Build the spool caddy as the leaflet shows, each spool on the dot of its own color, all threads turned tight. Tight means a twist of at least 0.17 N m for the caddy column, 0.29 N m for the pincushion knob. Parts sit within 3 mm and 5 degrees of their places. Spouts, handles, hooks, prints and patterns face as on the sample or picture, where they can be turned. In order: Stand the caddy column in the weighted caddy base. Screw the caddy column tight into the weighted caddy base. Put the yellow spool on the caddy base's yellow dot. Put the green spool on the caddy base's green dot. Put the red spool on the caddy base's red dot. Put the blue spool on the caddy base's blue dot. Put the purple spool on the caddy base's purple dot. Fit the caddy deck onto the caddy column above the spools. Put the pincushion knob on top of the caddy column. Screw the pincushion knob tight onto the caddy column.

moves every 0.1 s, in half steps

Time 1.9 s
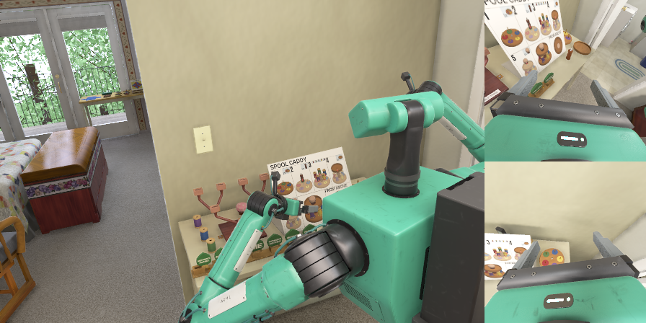C522 R642599595481544588587467536110e716640527 L538653510561544567576492436110e456690424

R499498496 L498498498
R499494496 L498496498
R500486498e500488500 L500488498e500490500
R500476498e500478500 L501478496e500480498
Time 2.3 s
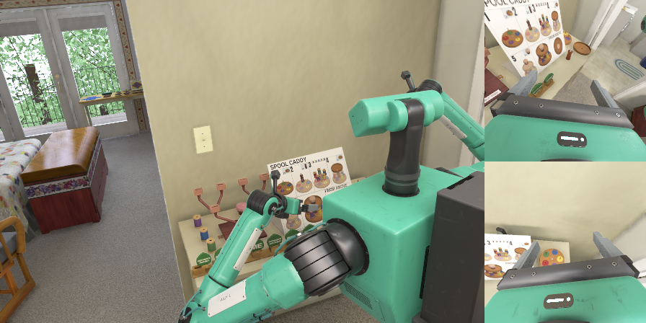C522 R642597595481544588588467536110e716638527 L538651510561544566576492436110e456689424

R499466496e500468500 L501468496e500468498
R499458496e500458500 L499458496e500462500
R499448496e502448498 L498448498e499454506
R499444496e502442498 L498444498e498452508
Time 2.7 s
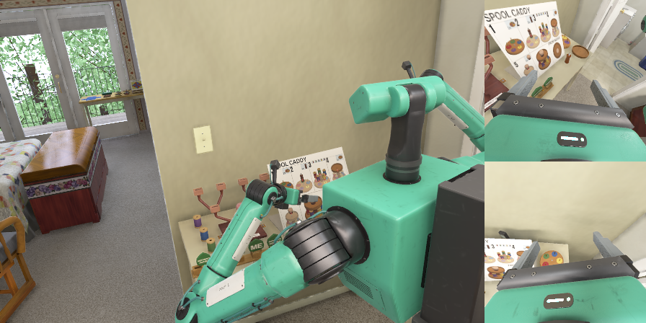C522 R642590595481544588588467536110e716630527 L538643510560544566576492436110e456681424

R499446496e502446498 L500448498e499452506
R501452496e500454500 L500454498e500454500
R501456496e500456500 L498456498e500456498
R499456496e500456500 L499456496e500458498
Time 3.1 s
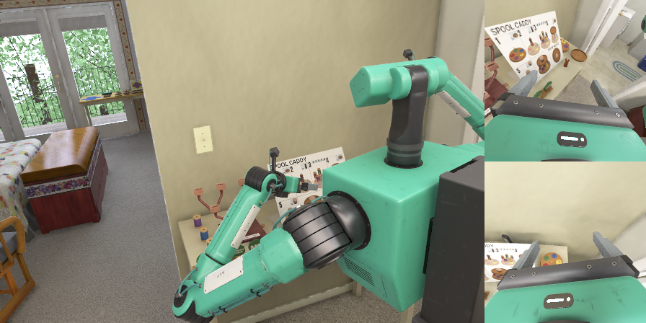C522 R642578595481544588588467536110e716619526 L538632510560544566576492436110e456671425

R498454498e500454500 L499454496e500458500
R498454498e500456500 L499456496e500458498
R499454496e500456500 L500456498e500458500
R499454496e500454498 L500456498e500456500
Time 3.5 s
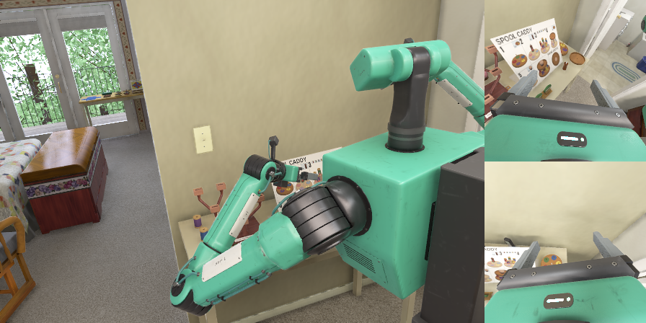C522 R642569595481544588588467536110e716610527 L538623510561544566576492436110e456662425

R499454496e500454498 L498454498e500456500
R501454496e500454500 L499454496e500456500
R499454496e500456500 L499456496e500458500
R499456496e500456500 L501456496e500458500
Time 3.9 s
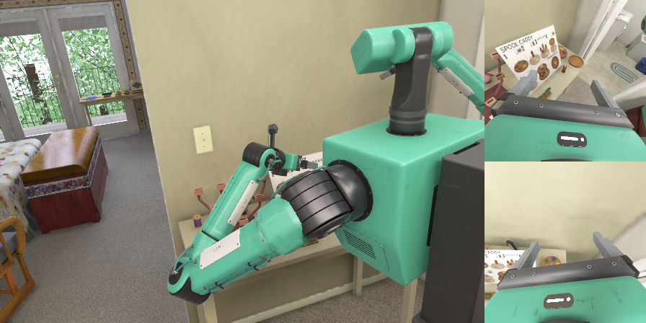C522 R642560595481544588588467536110e716601527 L538613510560544566576492436110e456652425

R499454496e500456500 L500456498e500458500
R501454496e500456500 L500456498e500458500
R501456496e500456498 L499456496e500458498
R499454496e500454498 L499454496e500458498
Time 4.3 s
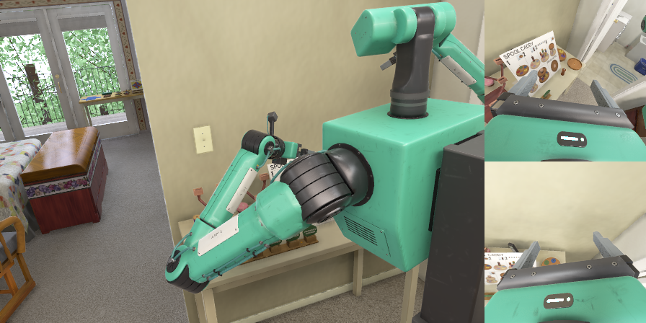C522 R642551595481544588588467536110e716592526 L538604510560544566576492436110e456643425

R499456496e500458500 L499458496e501458496
R499464496e498468500 L498466498e502462492
R499476496e498478500 L498476498e502472492
R499486496 L500486498e501486496
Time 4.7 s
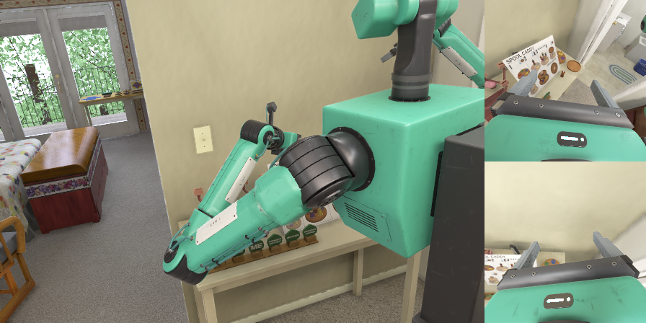C522 R642544595481544588587467536110e716585527 L538598510560544566576492436110e456635424

L501496496
R500496498
hold
hold
hold
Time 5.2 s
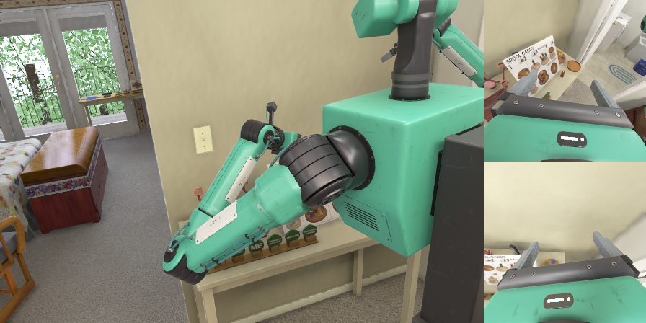C522 R642544595481544588587467536110e716585527 L538598510560544566576492436110e456635423

B502497497
B508490491
B516481482
B524471473
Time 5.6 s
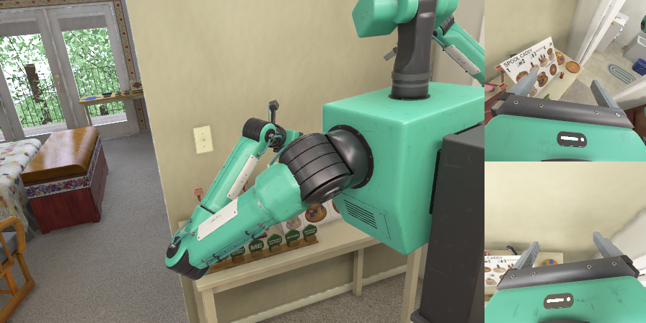C522 R648543596483543588588467533110e720585528 L541598515562543565575492434110e458635432

B530462465
B535455459
B538451455
B540448453
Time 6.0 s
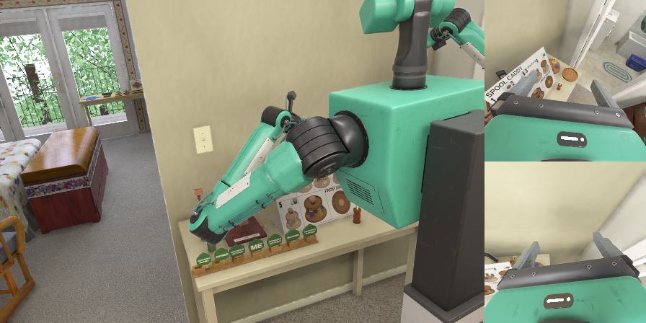C522 R677544612494544590592467523110e740585534 L561598543569544557566492426110e468635469

B540448453
B538450454
B535455457
B531461463
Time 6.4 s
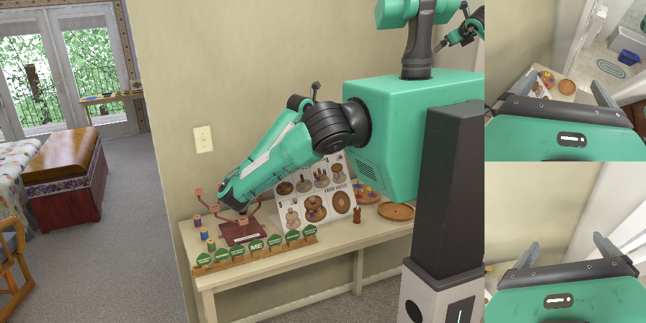C522 R712545624505544590594467510110e764585538 L589598571576544547556492417110e486635510

B526468470
B518477479
B510487488
hold
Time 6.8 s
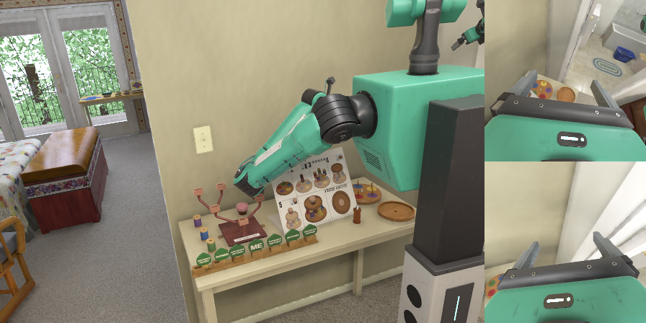C522 R730545628511544589594468504110e776584539 L604598584579544542550492414110e496635529

hold
hold
hold
hold
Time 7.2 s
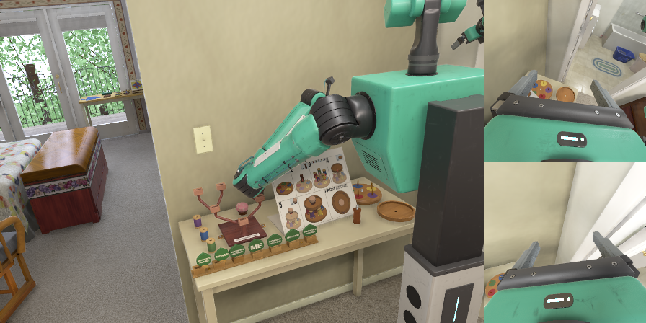C522 R729544627512544589594467504110e776585538 L602598582579544542550492414110e496635529

hold
hold
R495494493
hold
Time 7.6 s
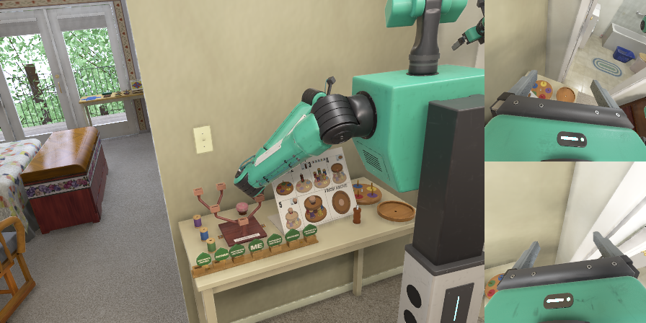C522 R730544628511544589594467504110e776585539 L603598583579544542550492414110e496635530

hold
L498526500493494505460
L496556503483486511460
L491576505478480515460
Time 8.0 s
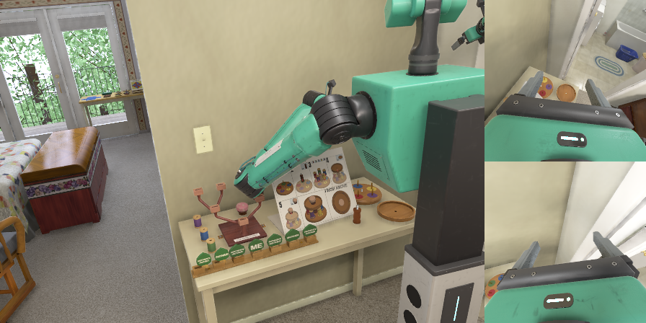C522 R730544628511544589594467504110e776585539 L603604583576549543554489417077e497636529

L485584510476478518471
L484590513474478518500
L486592512474478518500
L489590508475478520500
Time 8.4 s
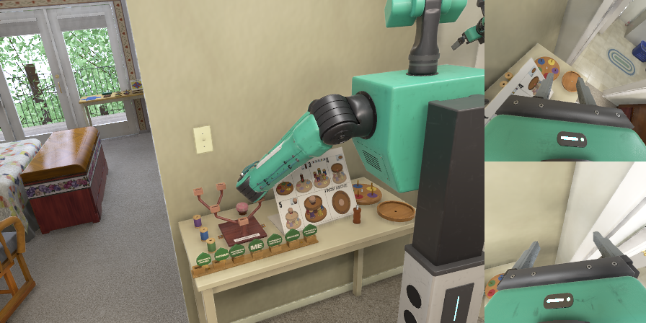C522 R730544628512544589594467504110e776584539 L600623586561566543569483429048e499639527

L492590501475478520500
L495590495474476518500
L496590488474476518500
L498588484475478520500
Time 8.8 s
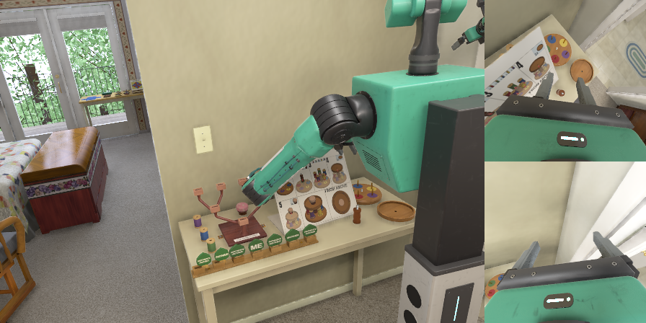C522 R730544628512544589594467504110e776584539 L599642586544581538582481446048e504643526

L501588482475478520500
L505586477474478518500
L508584474474478518500
L511582468474478518500e539522504
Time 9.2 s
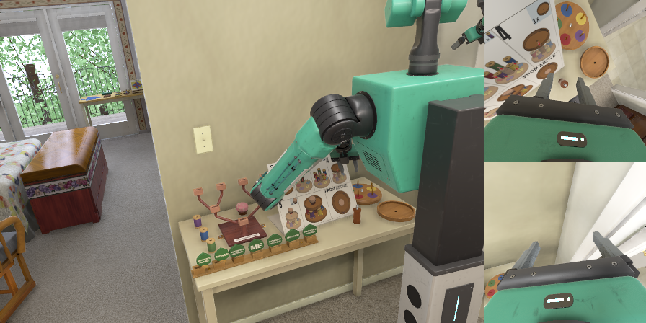C522 R730544628512544589594467504110e776584539 L600659582529591529590484461048e512648526

L515580463474476518500e527506518
L514578461474476518500e519492531
L514578461474478518500e516486538
L513576464474480518500e518484540
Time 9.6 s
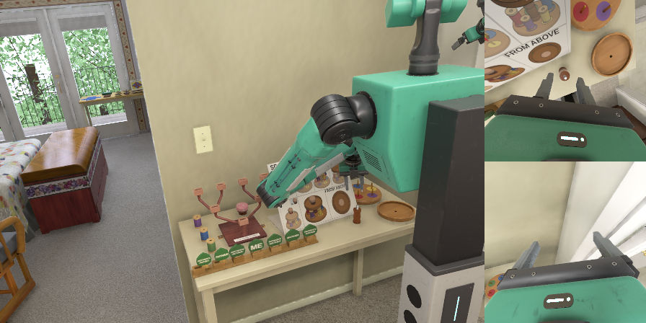C522 R730544628512544589594467504110e776584538 L604678574510599512598492481048e516648531

L509572468476480516500e516482540
L505554479483486511500e509482535
L502536488491492505500e502482526
L499520494e500488514
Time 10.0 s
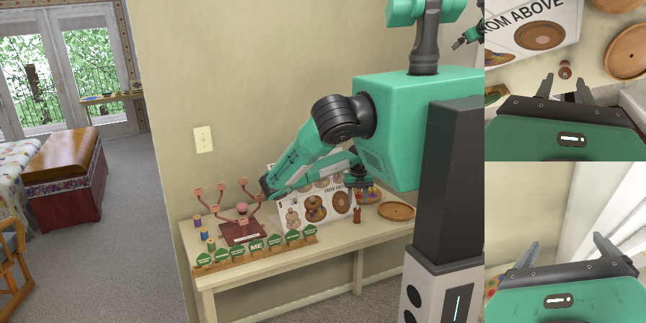C522 R730544628512544589594467504110e776584538 L605691570500600500600500492048e518645538

L499512496
hold
hold
hold
hold
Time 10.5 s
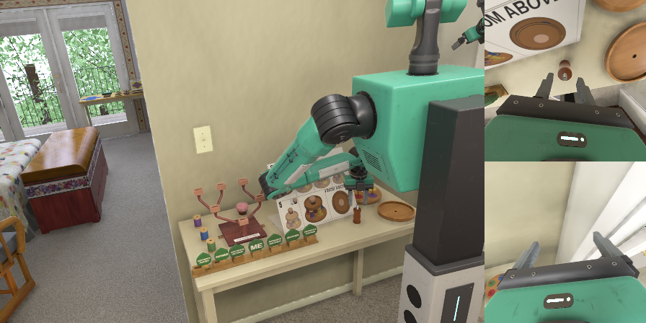C522 R730544628511544589594467504110e776584539 L605693570500600500600500493048e518644538

hold
L497498496
hold
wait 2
L498518498
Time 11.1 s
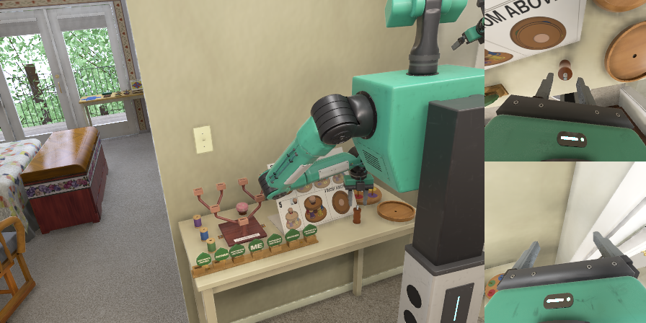C522 R730544628511544589594467504110e776584539 L605692569500600500600500493048e518644538

L497538496500502502500
L497548496
L498546498
L498536498
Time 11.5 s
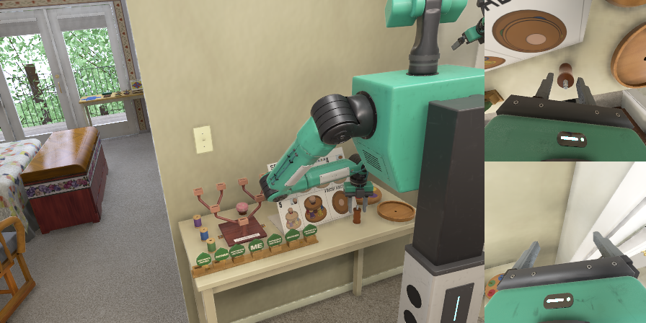C522 R730544628511544589594467504110e776584539 L605702569499600500600501492048e519646536

L499526496
L500516498
L498510498
hold
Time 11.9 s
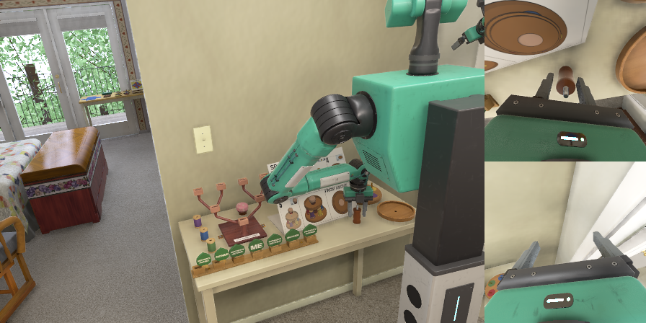C522 R730544628512544589594467504110e776584539 L605706569500600500600500492048e519647535

hold
L500498498
hold
R495502497500500500460 L500498498500500500460
R485522496498496502460 L498498498500500500460
R475548498498492502460 L498494500500498500460
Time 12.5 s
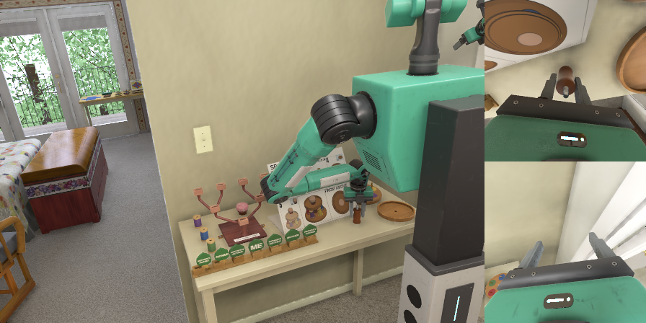C522 R729546627510544589595468505083e776586539 L605706569500600500600500492031e519647535

R464576503497490505460 L500474500500494500490
R459594508495488505460 L504452501500488500490
R455602509495486505460 L512434510500476500490
R455604511495484505476 L521428521500468498500
